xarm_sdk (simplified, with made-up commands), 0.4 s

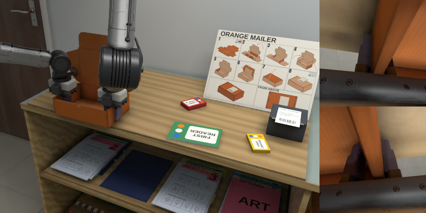R 118 -111 834, 0 0 -100, 2 -100 0, 28. L 114 109 830, 0 1 -100, 2 -100 -1, 9. Base. Camera -733 -674 1404, 81 36 -47, 41 -91 2
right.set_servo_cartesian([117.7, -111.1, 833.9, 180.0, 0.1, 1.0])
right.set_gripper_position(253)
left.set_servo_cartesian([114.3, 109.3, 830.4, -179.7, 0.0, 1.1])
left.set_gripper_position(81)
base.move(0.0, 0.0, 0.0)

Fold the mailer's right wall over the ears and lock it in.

right.set_servo_cartesian([117.4, -123.1, 833.3, 179.7, 0.0, 0.8])
right.set_gripper_position(0)
left.set_servo_cartesian([113.8, 107.6, 827.5, -179.9, 0.0, 1.1])
left.set_gripper_position(0)
base.move(0.1, -0.1, 0.0)
